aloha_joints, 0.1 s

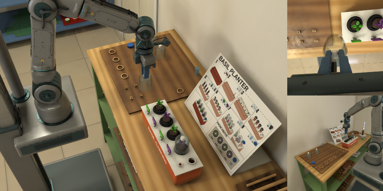R joints 8 6 -8 111 1 63 -17, 449 -104 251, 0 1 -100, 1 -100 -1, 15. Torso joints 524. Base. Camera 113 -1039 1174, 23 65 -73, 94 -35 -1
[0.134, 0.099, -0.138, 1.942, 0.020, 1.108, -0.295, 0.13, 0.524, 0.000, 0.000, 0.000]

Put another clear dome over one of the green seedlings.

[0.209, 0.156, -0.185, 1.843, 0.031, 1.150, -0.418, 0.09, 0.524, 0.000, 0.000, 0.000]
